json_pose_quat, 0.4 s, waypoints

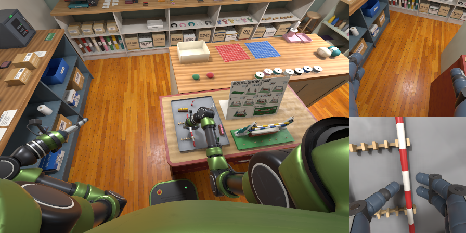R 494 -192 51, 15 -9 -98, -1 -100 9, 24, tips 0 -21 145, 12 20 147, -12 20 147. L 419 400 408, 81 14 -58, 17 -98 0, 126, tips 0 75 145, 12 -74 147, -12 -74 147. Base. Camera 99 -10 904, 51 -8 -86, -16 -99 0
{"right": {"position": [0.494, -0.192, 0.051], "rotation": [0.046, 0.996, -0.004, 0.076], "gripper": 0.024, "thumb": [0.000, -0.021, 0.145], "index": [0.012, 0.020, 0.147], "middle": [-0.012, 0.020, 0.147]}, "left": {"position": [0.419, 0.400, 0.408], "rotation": [0.040, -0.884, -0.078, -0.459], "gripper": 0.126, "thumb": [0.000, 0.075, 0.145], "index": [0.012, -0.074, 0.147], "middle": [-0.012, -0.074, 0.147]}, "base": [0.000, 0.000, 0.000]}

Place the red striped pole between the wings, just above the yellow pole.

{"right": {"position": [0.494, -0.193, 0.025], "rotation": [0.046, 0.996, -0.004, 0.077], "gripper": 0.014, "thumb": [0.000, -0.016, 0.146], "index": [0.012, 0.014, 0.147], "middle": [-0.012, 0.015, 0.147]}}
